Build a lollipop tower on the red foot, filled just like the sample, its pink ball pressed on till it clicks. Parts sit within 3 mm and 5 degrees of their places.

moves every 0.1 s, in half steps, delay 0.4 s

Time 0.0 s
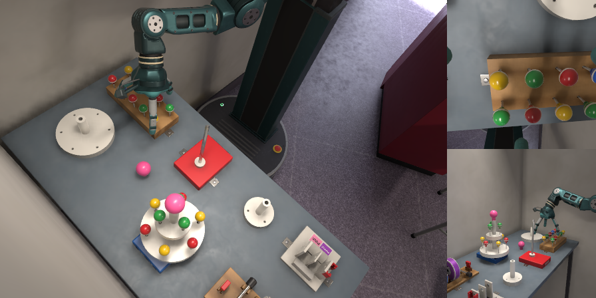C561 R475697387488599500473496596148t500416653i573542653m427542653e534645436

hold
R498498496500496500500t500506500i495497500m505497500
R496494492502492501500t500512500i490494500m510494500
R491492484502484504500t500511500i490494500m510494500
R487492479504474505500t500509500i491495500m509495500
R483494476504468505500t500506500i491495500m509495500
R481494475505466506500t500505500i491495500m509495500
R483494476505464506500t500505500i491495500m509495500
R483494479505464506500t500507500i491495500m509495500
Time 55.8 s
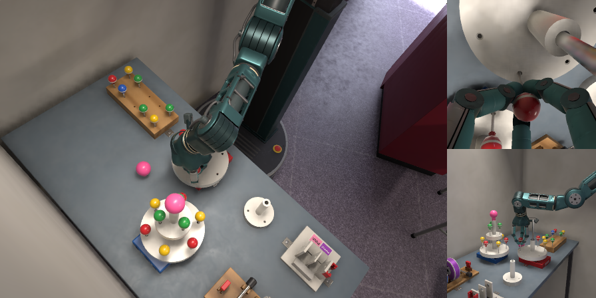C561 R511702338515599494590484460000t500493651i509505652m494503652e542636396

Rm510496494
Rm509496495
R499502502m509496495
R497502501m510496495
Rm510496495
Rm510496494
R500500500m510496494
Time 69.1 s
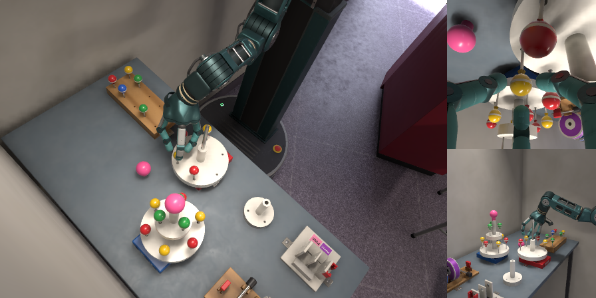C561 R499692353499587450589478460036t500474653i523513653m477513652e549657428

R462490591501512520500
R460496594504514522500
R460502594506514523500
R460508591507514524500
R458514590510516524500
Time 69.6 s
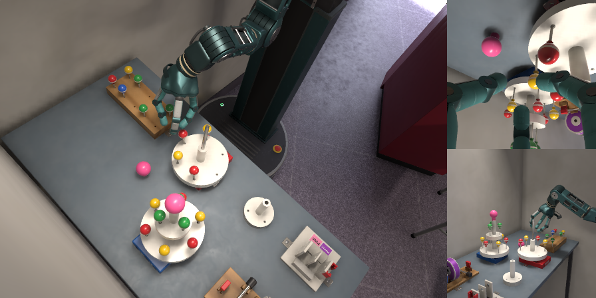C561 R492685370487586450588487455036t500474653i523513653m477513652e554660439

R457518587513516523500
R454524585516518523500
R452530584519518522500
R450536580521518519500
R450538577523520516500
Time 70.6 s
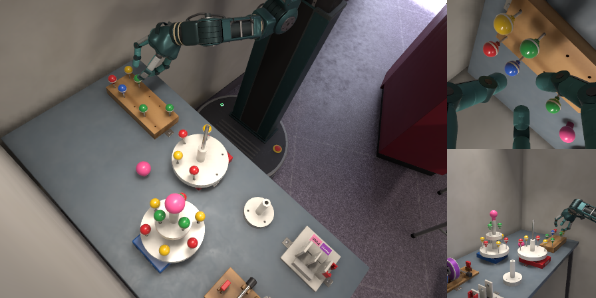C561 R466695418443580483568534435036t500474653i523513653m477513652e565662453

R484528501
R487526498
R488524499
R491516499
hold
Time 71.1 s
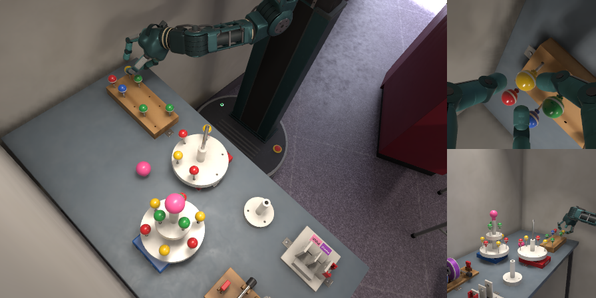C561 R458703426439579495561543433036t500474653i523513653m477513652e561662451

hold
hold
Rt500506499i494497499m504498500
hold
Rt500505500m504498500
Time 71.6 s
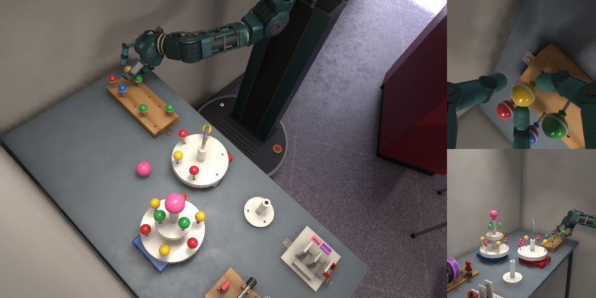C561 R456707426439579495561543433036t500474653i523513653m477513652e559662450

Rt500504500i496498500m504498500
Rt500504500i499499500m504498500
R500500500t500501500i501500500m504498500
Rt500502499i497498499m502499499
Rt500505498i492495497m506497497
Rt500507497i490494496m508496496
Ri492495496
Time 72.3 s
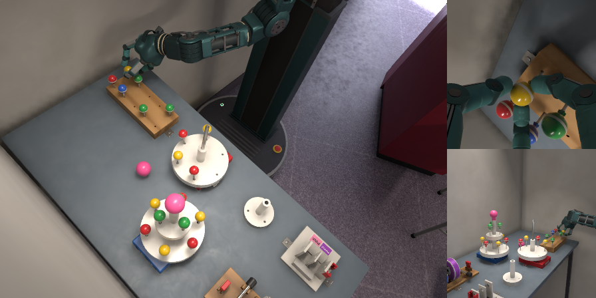C561 R456707426439579495561543433024t500480653i518511653m483510653e559662450

R500490500
R500474500
R500458500
R500446500
R503438492502494501500
R505432479502484501500
R509426465500476500500
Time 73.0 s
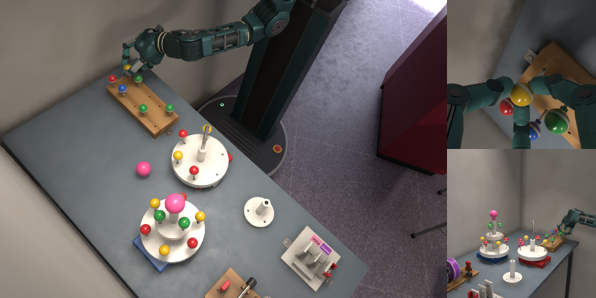C561 R456704426439579495561543433022t500481652i517510652m483510652e559662450

R515420452500468500500
R525420442500464500500
R537426435500462500500
R552434431500464500500i491495496m508495496
R565446430500468500500t500507497i490494495m510494495
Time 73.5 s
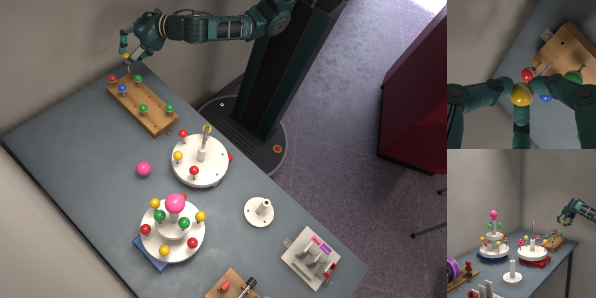C561 R458685420440579487569544442022t500481652i517510652m483510652e560662450

R575460430500474500500t500508496
R581476432498480499500i489493495
R586488435498484499500
R591498438498486499500t500508497
R594508441500490500500
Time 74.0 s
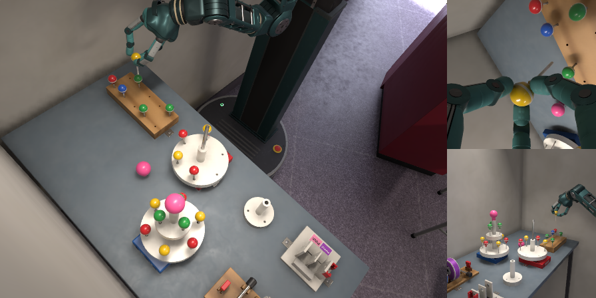C561 R471667402446579469584544467021t500482652i517510652m483510652e562662451

R594516443500494500500
R594520443498496499500
R593524442499496497500
R591528441
R587530436500498500500
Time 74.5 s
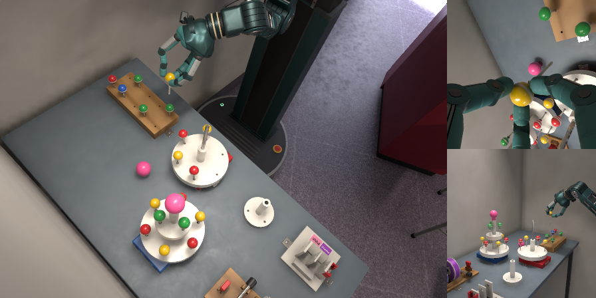C561 R496666384450578463587544478021t500482652i516509652m483510652e565662453

R582534430500496500500
R572540426
R552544420499496497500
R530550414
R505550421500496500500
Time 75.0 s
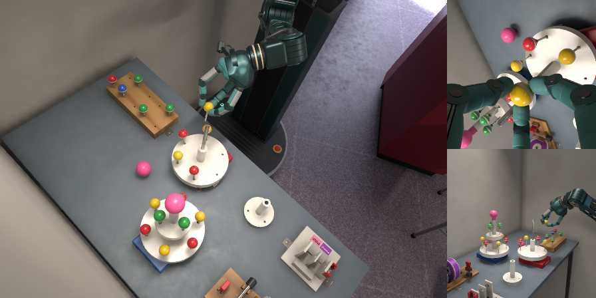C561 R521673368451578461587545480021t500482652i516509652m483510652e565662446

R484544438500496500500
R477540463
R485536483
R495524497498498499500
R499510502t500505498i493495496m507496497
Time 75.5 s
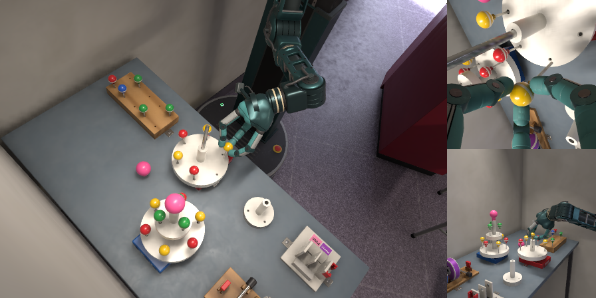C561 R530686347452578460588545483021t500482652i516509652m483510652e566659431

Ri493495496
hold
hold
R498504499499500497500
R498506499496500495500
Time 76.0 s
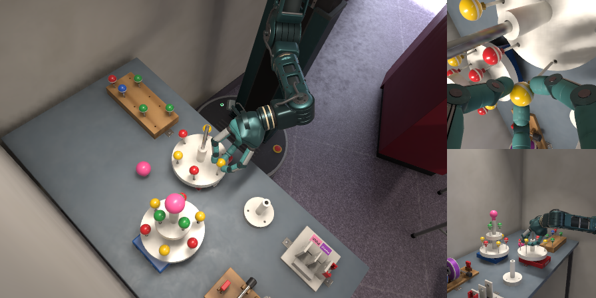C561 R528692343454579459588544484022t500481652i517510652m483510652e566659430

R497506501496500495500
R499504502
R500504500
R502504501
R500504500
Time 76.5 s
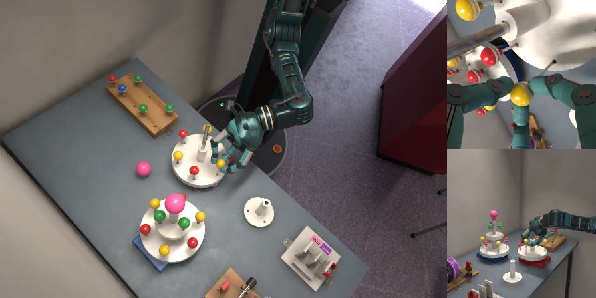C561 R527693343456579458589541483022t500481652i517510652m483510652e566659430

R500504500
hold
R500504500
R500510500
R500516500
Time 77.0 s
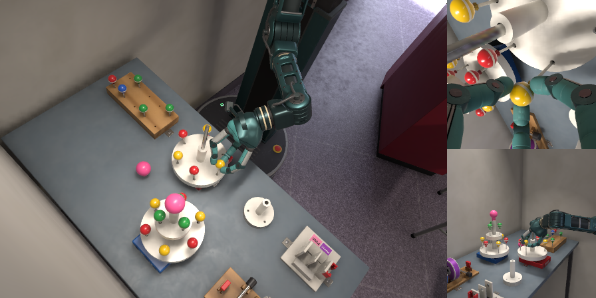C561 R527694343456579458590541483022t500481652i517510652m483510652e566659430

R500514500
R500512500
hold
hold
Ri493495497
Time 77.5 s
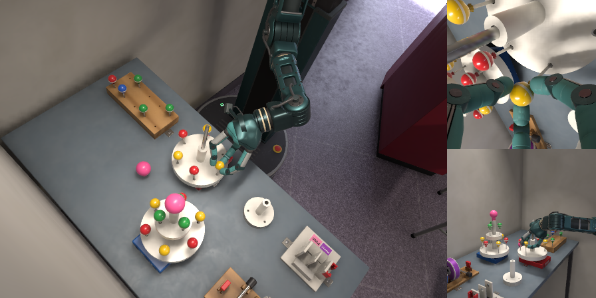C561 R527697343456579458590541483022t500481652i517510652m483510652e566659430

Ri493495497
Rt500504498i495496497m505497497
Rt500501499i498499499m502499499
Rt500499500i501500500m499500500
Rt500499500m499501500
Rt500498500i502501500m498501500
Rt500498500i502501500m498501500
Rt500494500i505503500m496503500
hold
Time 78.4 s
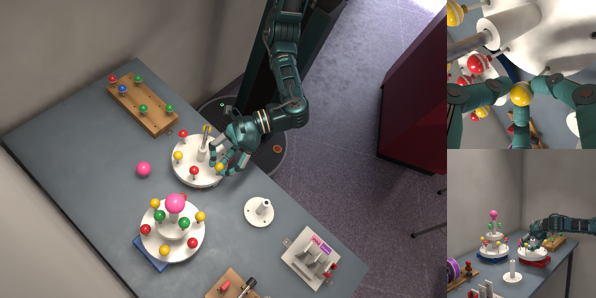C561 R527698343456579458590541483025t500480652i518510652m482511652e566659430

hold
hold
R502498501
R505486506
R511472512
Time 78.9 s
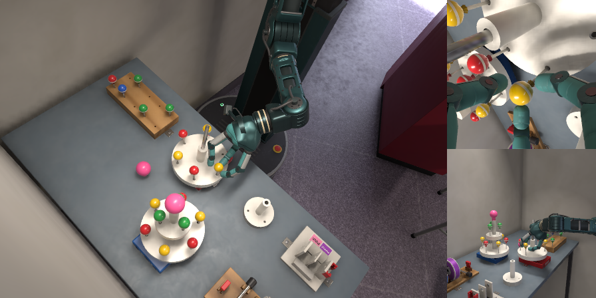C561 R527698343456579458590541483036t500474652i523513653m477513652e566659430

R513464521498502499500
R512464532499504497500
R504470551499506497500
R492478572498510499500
R471480585497512498500
R454482589497510498500
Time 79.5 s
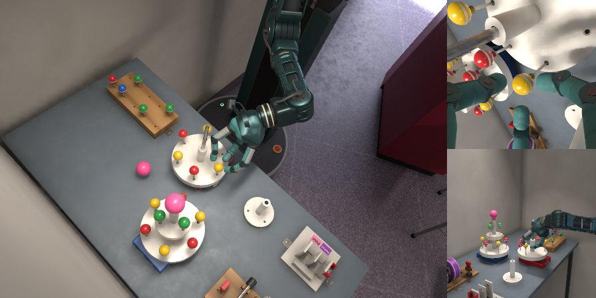C561 R530692347456579457590540482037t500474652i523513653m477513652e566660434

R436484583497508498500
R422486572497508498500
R412490561
R408494553497504501500
R405496547497504501500
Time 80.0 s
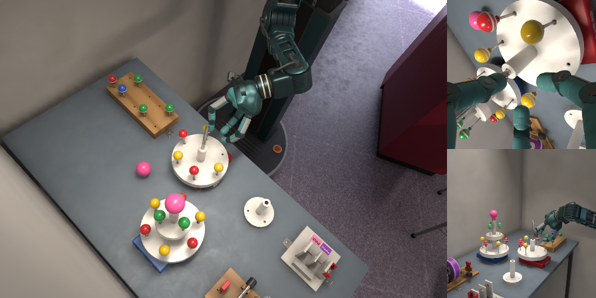C561 R523686367455579459589537474037t500474652i523513653m477513652e564662452

R404498546
R402502547497504501500
R403508550497506501500
R406514552498506499500
R410520554498506499500
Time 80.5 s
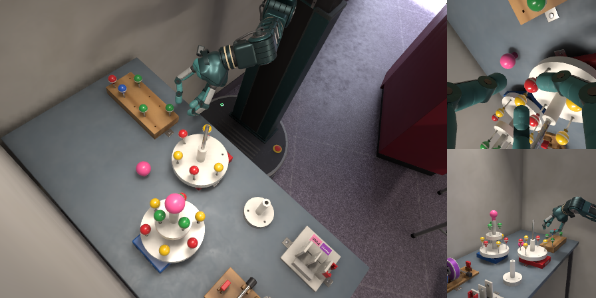C561 R498684383455579459589535469037t500474652i523513653m477513652e567662458

R410524557498506499500
R413530560498508499500
R417534562499510502500
R423538564499510502500
R431536559498508499500
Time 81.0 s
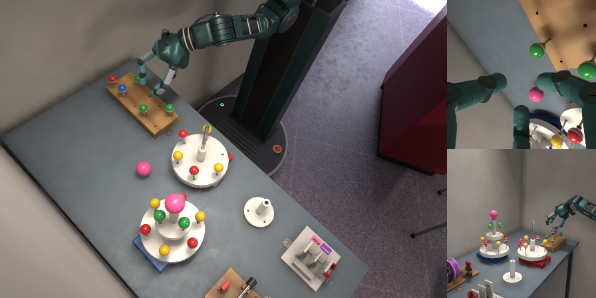C561 R473687397454579459588533465037t500473652i523513653m477513652e565662453

R441536551498508499500
R457534534500506500500
R474532516500504500500
R486528503
R492528497
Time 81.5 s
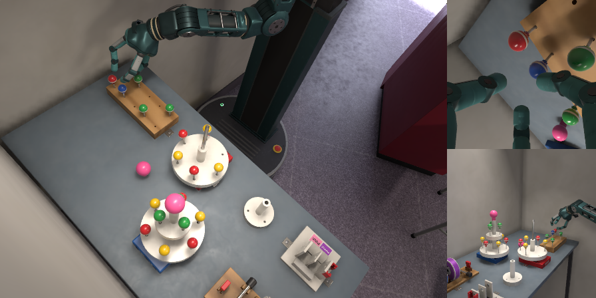C561 R452696414452579461585531457037t500473652i523513653m477513652e556661450

R495528494
R495524494
R495514497
hold
hold
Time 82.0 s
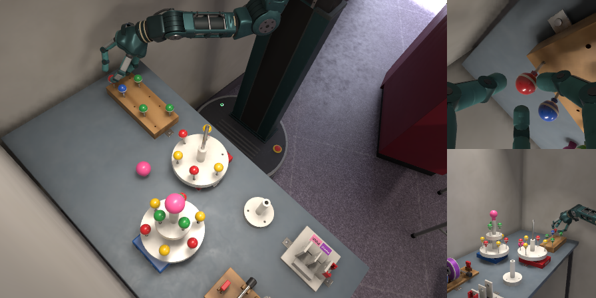C561 R446705417451579462584531455037t500473652i523513653m477513652e552661449

hold
Rt500505500i496497500m504498500
hold
Rt500505500i495497500m504498500
Rt500505500i495497500m504498500
Rt500505500i495497500m504498500
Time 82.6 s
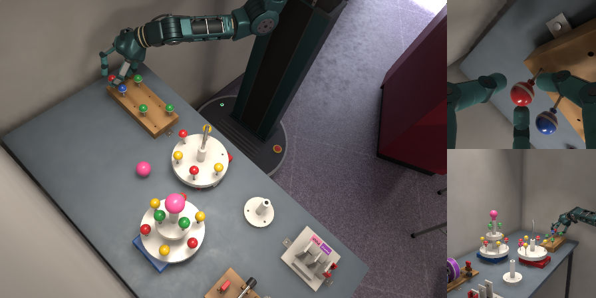C561 R445707416451579462584531455035t500475652i523513653m478513652e551661449

Rt500505500i495497500m504497500
Rt500502499i497498498m503498498
Rt500505497i493496496m508496496
Rt500508495i489493493m511493493
hold
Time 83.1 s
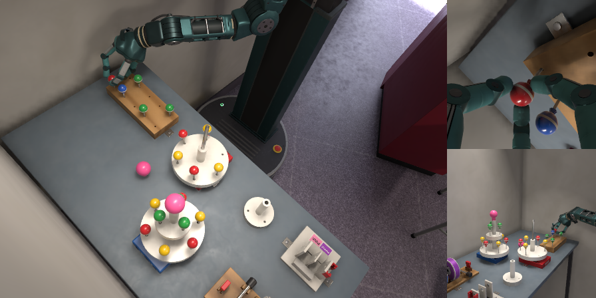C561 R445707416451579462584531455023t500481653i517510654m482510653e551661449

R500490500m510494495
R500474500
R500460500
R500450500
R504446498
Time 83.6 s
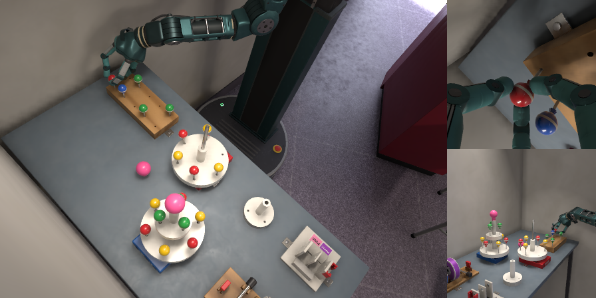C561 R445707416451579462584531455021t500482652i516509652m483510652e552661449

R505442496500498500500
R515438493500496500500
R526436486500492500500
R547444474500488500500
R566458463500482500500
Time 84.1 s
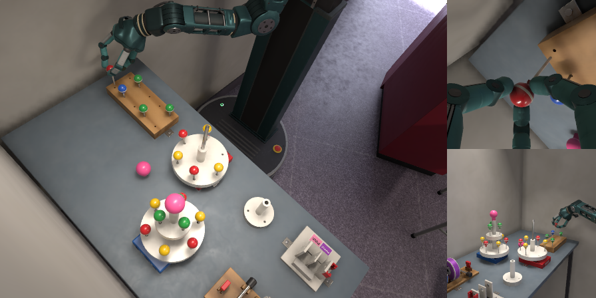C561 R446693416451579462584531456021t500482652i516509652m483510652e552661449

R581472456500476500500
R589478452500474500500
R592480451498474499500
R592482451498474499500
R593482452501472498500
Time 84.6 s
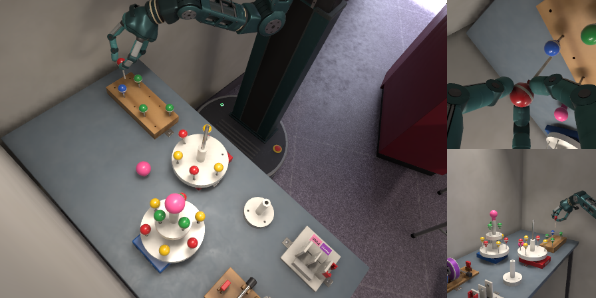C561 R461680408456579456589531468021t500482652i516509652m483510652e560662451

R593478452500472500500
R592476454498472499500
R591474456498470499500
R588474456498470499500
R584474455499468497500
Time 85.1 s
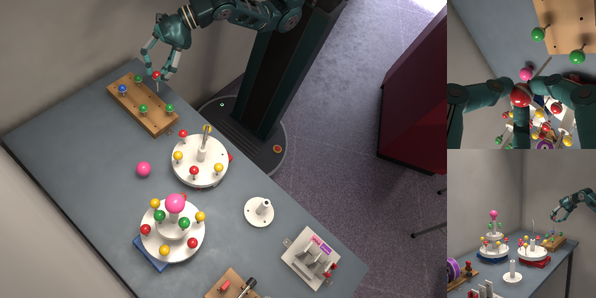C561 R486674394468579447594532491021t500482652i516509652m483510652e571661457

R580488450501468498500
R576508443500466500500
R571528432498466499500
R564542427498468499500
R556550429498472499500
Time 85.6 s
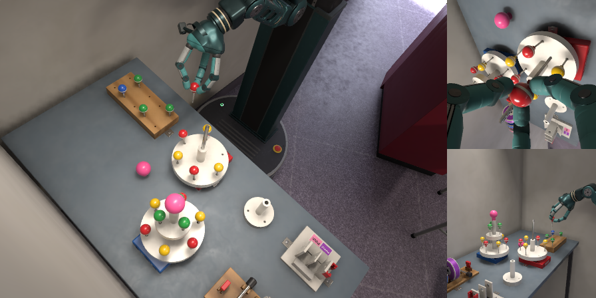C561 R511668382485579441593531517021t500482652i516509652m483510652e573661463

R547556435498474499500
R534558450498480499500
R520558470500488500500
R509552487
R503540495
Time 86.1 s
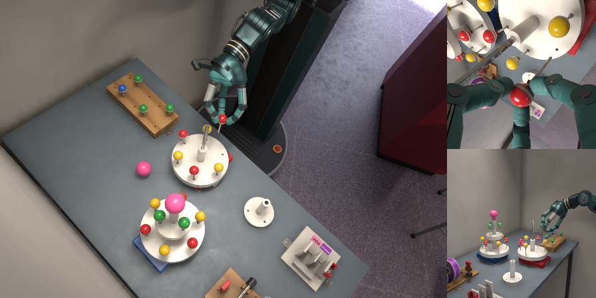C561 R528680364502579439585531543021t500482652i516509652m483510652e569661463

R501526498498500499500
hold
hold
hold
R500504500
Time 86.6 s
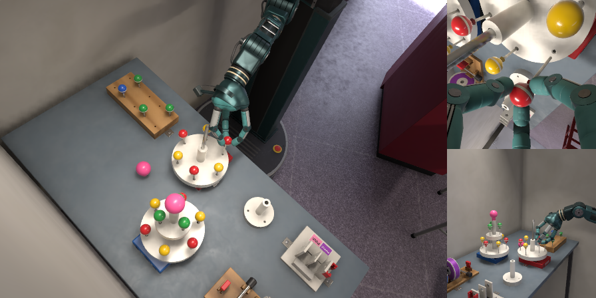C561 R531692359506579439582531548021t500482652i516509652m483510652e569661463

R500508500499500502500
R498508499
R498506499
R500504500
R500504500
R500504500
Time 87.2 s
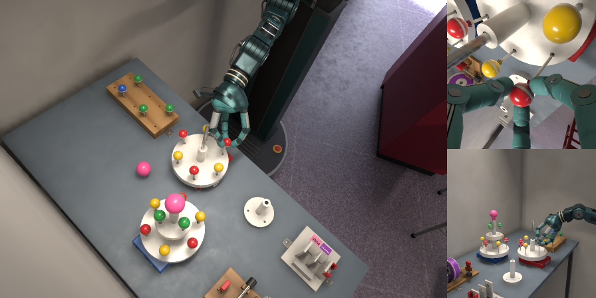C561 R531693359505578438582532547021t500482652i516509652m483510652e569661463

R500504500
hold
R500504500
R500510500
R500516500
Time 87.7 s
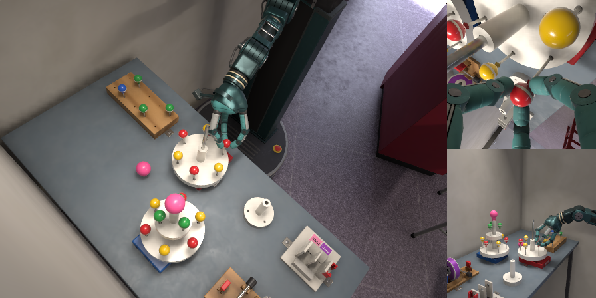C561 R531694359505578438582532547021t500482652i516509652m483510652e569661463

R500516500
R500512500
R500506500
hold
hold
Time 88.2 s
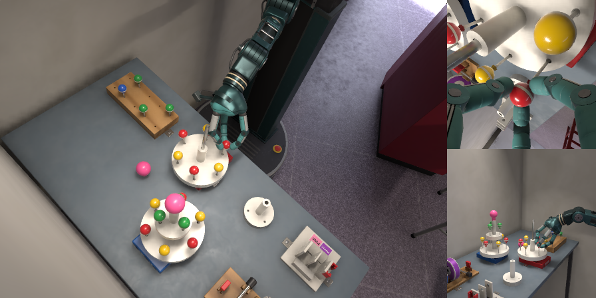C561 R531697359505578438582532547021t500482652i516509652m483510652e569661463

Rt500504499i495497498m505496498
Rt500499500i499500500m501500500
Ri501500500m499500500
Rt500499500i501501500m499501500
Rt500498500i502501500m498501500
Rt500497500i502501500m498501500
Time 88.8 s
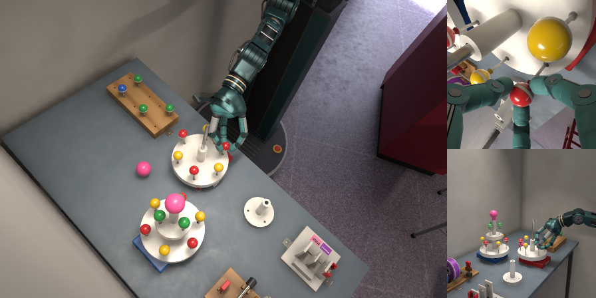C561 R531698359505578438582532547023t500481652i517510652m482510652e569661464

Rt500495500i505503500m496502500
hold
Rt500497500
hold
R501496503
R500486507
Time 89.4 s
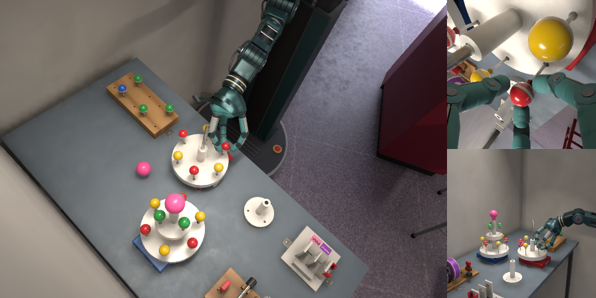C561 R531698359505578438582532547032t500476652i521512653m479512652e569661464

R499476512
R499470516
R499472516
R499478512
R500486507
